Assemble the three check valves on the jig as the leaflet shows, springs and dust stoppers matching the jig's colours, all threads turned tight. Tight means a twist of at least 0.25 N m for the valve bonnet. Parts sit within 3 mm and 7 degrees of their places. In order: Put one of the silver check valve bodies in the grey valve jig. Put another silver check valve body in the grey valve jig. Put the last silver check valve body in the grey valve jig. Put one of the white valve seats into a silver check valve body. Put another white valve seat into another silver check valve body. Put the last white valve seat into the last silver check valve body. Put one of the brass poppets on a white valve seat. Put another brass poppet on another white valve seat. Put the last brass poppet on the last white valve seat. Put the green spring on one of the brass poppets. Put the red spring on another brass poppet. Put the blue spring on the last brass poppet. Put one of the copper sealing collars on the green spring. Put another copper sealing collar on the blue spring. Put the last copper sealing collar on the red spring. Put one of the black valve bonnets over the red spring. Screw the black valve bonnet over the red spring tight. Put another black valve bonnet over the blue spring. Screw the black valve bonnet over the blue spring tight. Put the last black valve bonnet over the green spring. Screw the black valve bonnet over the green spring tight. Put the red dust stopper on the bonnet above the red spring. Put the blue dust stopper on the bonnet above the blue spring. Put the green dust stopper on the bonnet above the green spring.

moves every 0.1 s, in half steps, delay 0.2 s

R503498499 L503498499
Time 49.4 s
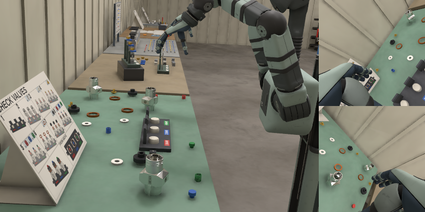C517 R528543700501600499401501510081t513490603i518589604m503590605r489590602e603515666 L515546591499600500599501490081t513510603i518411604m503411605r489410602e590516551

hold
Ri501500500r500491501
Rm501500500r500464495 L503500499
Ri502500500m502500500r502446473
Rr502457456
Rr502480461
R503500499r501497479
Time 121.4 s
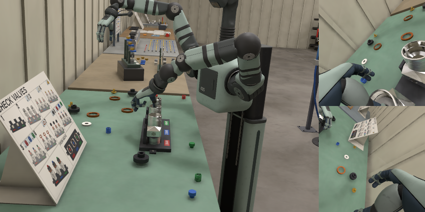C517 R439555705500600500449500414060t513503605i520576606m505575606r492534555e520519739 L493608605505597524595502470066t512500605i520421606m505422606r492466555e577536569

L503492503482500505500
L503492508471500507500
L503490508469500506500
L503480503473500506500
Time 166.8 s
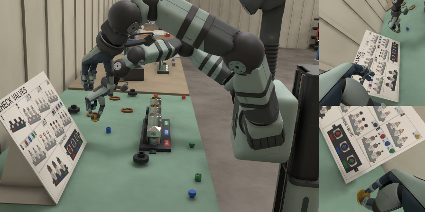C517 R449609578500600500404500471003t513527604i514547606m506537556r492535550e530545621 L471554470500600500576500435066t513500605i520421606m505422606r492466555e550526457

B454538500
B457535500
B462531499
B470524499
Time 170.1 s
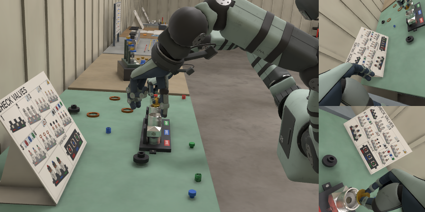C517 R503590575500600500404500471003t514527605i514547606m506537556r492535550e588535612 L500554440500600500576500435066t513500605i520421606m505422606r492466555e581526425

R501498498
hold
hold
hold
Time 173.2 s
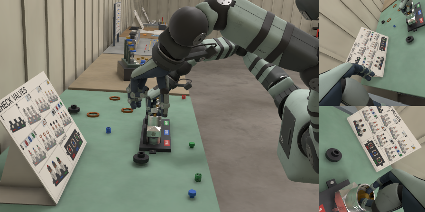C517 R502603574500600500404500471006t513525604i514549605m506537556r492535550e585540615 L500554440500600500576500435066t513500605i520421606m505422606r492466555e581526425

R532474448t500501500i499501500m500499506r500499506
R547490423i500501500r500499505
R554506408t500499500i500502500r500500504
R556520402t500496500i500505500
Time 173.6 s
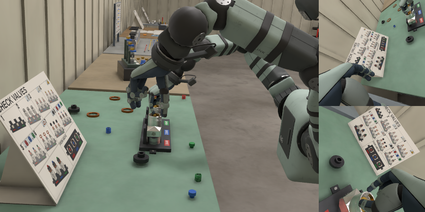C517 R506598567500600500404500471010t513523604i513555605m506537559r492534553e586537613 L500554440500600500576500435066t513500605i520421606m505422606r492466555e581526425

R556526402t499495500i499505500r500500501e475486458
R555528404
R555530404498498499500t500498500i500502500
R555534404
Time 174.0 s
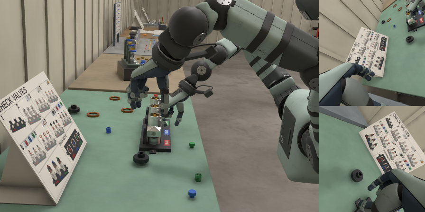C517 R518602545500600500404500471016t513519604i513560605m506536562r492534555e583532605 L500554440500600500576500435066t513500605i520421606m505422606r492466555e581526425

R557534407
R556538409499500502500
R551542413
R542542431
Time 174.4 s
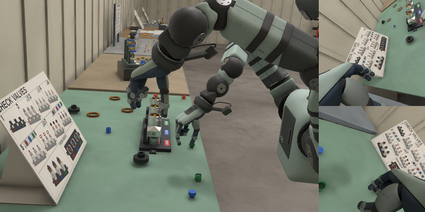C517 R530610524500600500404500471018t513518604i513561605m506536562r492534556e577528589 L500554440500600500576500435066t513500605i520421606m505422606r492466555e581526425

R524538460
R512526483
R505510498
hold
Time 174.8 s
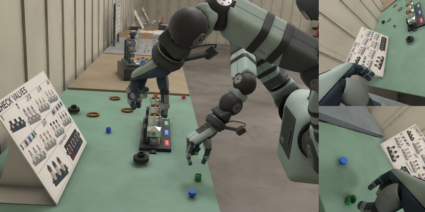C517 R537619511500600500404500471018t513518604i513561605m506536562r492534556e573528571 L500554439500600500576500435066t513500605i520421606m505422606r492466555e581526425

hold
hold
R505518498
R510536498e476522485
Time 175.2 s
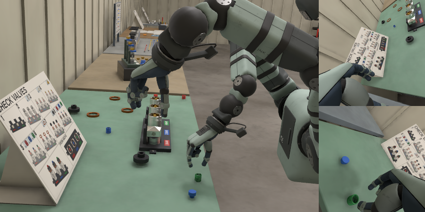C517 R537619511500600500404500471018t513518604i513561605m506536562r492534556e572529570 L500554440500600500576500435066t513500605i520421606m505422606r492466555e581526425

R507540499
R504534502
R504520502500500500500
hold
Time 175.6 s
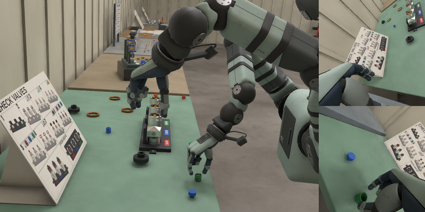C517 R538626510500600500404500471018t513518604i513561605m506536562r492534556e569532567 L499554440500600500576500435066t513500605i520421606m505422606r492466555e581526425

hold
Rt500502500i500498500
Rt500505500i500495500
Rt500505500i500495500
Rt500505500i500494500
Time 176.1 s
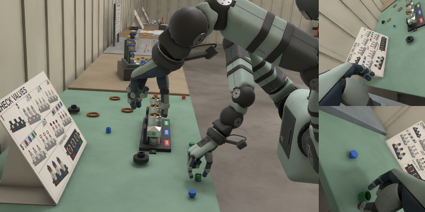C517 R538628510500600500404500471017t513519604i513560605m506536562r492534556e567533566 L500554440500600500576500435066t513500605i520421606m505422606r492466555e581526425

Rt500504500i500494500
Rt500504500i500494500
Rt500502499i500497499
Rt500505498i501494498m500500498r500500498
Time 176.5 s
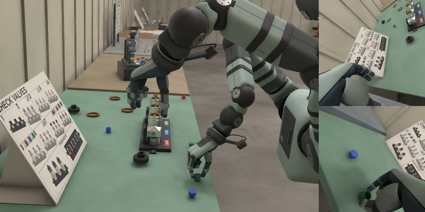C517 R538628510500600500404500471009t513524605i513555606m506536562r492534556e567533566 L500554440500600500576500435066t513500605i520421606m505422606r492466555e581526425

Rm500500497
Rt500508498i501493498r500500497
Rm500500497
Rt501507499r500500498
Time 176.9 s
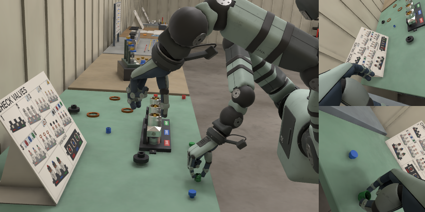C517 R538628510500600500404500471009t513524604i513553605m506537560r492534554e567533566 L500554440500600500576500435066t513500605i520421606m505422606r492466555e581526425

hold
R501496503m500500498r500500498
R501482503
R501462507
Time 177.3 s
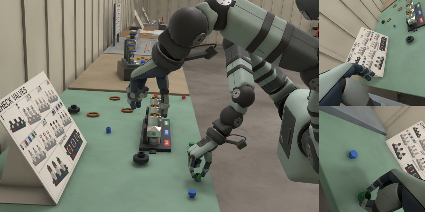C517 R538628510500600500404500471008t512524604i513553605m506537558r492534552e567533566 L500554440500600500576500435066t513500605i520421606m505422606r492466555e581526425

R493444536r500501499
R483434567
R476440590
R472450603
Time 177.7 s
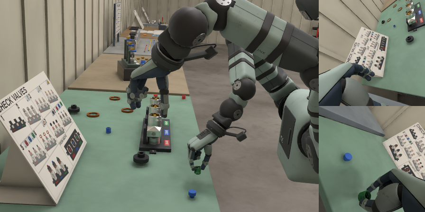C517 R537621513500600500404500471008t513524604i513553605m506537556r492534550e571530572 L500554439500600500576500435066t513500605i520421606m505422606r492466555e581526425

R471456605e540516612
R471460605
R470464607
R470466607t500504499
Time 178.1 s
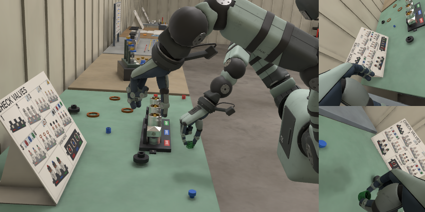C517 R531609534500600499404500471008t513524604i513553605m506537556r492535550e581529597 L500554440500600500576500435066t513500605i520421606m505422606r492466555e581526425

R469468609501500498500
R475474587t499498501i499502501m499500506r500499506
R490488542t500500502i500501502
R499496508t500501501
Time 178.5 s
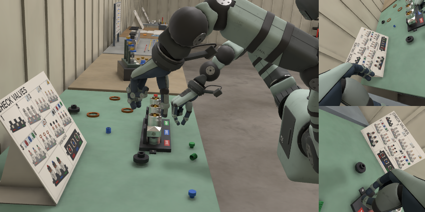C517 R524602558500600499404500471000t513530603i514547604m506537556r492535550e592535615 L500554440500600500576500435066t513500605i520421606m505422606r492466555e581526425

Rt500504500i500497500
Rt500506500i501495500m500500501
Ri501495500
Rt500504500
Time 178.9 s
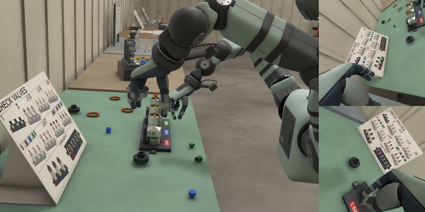C517 R522600563500600500404500471000t513531604i514547606m505537562r492534555e594537618 L500554440500600500576500435066t513500605i520421606m505422606r492466555e581526425

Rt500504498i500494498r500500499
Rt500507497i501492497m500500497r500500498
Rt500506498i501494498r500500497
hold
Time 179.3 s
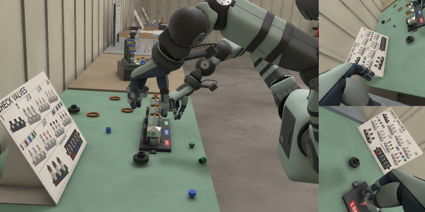C517 R522600563500600500404500471000t513534605i514544606m505536562r492534555e594536618 L500554440500600500576500435066t513500605i520421606m505422606r492466555e581526425

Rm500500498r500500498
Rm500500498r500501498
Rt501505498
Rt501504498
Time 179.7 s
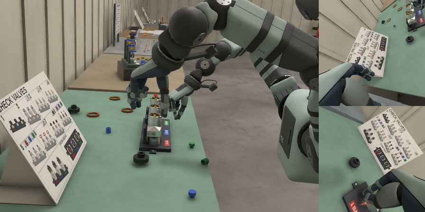C517 R522600563500600500404500471000t512535604i514544606m505537559r492534552e594536618 L500554440500600500576500435066t513500605i520421606m505422606r492466555e581526425

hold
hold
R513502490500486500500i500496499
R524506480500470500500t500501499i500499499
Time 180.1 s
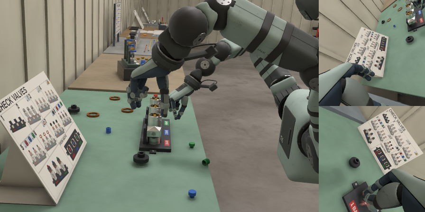C517 R522600563500600500404500471000t513535604i514543606m505537558r492535551e594536618 L500554440500600500576500435066t513500605i520421606m505422606r492466555e581526425

R535510470500454500500t500492501i499509501m500500502r500499502
R546514461500444500500t500483500i499518500m500500504r500499504
R547514457500440500500t500484500i498522501m500500504r500499504
R548514456500438500500i499513499
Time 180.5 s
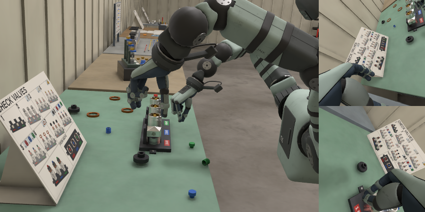C517 R526602559500600500413500451000t512532604i514543605m505536558r492535551e595538620 L500554440500600500576500435066t513500605i520421606m505422606r492466555e581526425

R548516456498438499500
R547518457498438499500i500501499
R545520459500440500500
R544524460500442500500e466510487
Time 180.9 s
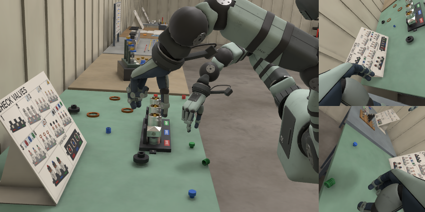C517 R536605549500600500444500417020t512517604i513562606m505536562r492534555e594542622 L500554440500600500576500435066t513500605i520421606m505422606r492466555e581526425

R533526471498450499500
R520524485498464499500
R510516493500482500500t500501500
R504504500500494500500i500499500
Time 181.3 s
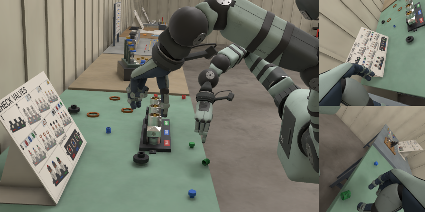C517 R545610541500600500484500401021t512516604i513563605m505536562r492534555e588543620 L500554440500600500576500435066t513500605i520421606m505422606r492466555e581526425

R502500501
hold
R502500501501500498500
R499502497504490491500
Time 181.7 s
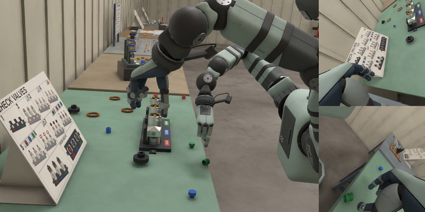C517 R546612540500600500493500400020t512517604i513562605m505536562r492534555e586544619 L500554440500600500576500435066t513500605i520421606m505422606r492466555e581526425

R495506491508480482500
R492508488510476478500
R494508489509476475500
R496508489509474475500
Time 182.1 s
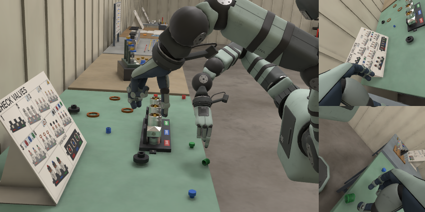C517 R545613540507600503500503400020t512517604i513562605m505536562r492534555e582543615 L500554440500600500576500435066t513500605i520421606m505422606r492466555e581526425

R496508489510474478500
R494508489510474478500
R494508489509474475500
R494508489509474475500
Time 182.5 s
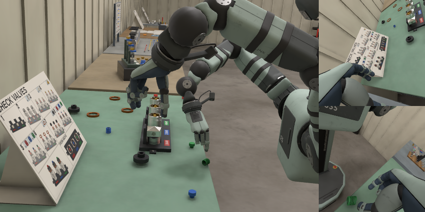C517 R544615537523596513521508403020t512517604i513562605m505536562r492534555e572541602 L500554440500600500576500435066t513500605i520421606m505422606r492466555e581526425

R494508489510474478500
R496510489510474478500
R496510489508474477500
R496510489509474475500
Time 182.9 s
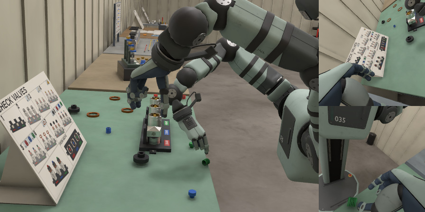C517 R543617535536590526542509410020t512517604i513562605m505536562r492534555e563542586 L499554440500600500576500435066t513500605i520421606m505422606r492466555e581526425

R498512490511474476500
R499512493510474478500
R500514496510476478500
R501514498507480484500
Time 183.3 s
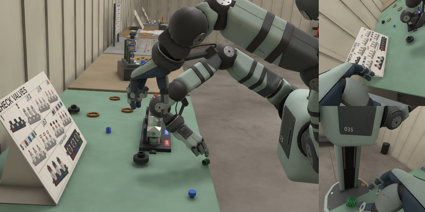C517 R542619533546580540560505420020t512517604i513562605m505536562r492534555e558546567 L500554440500600500576500435066t513500605i520421606m505422606r492466555e581526425

R503514499503486488500
R502508501
R503504503501498498500
R504500502
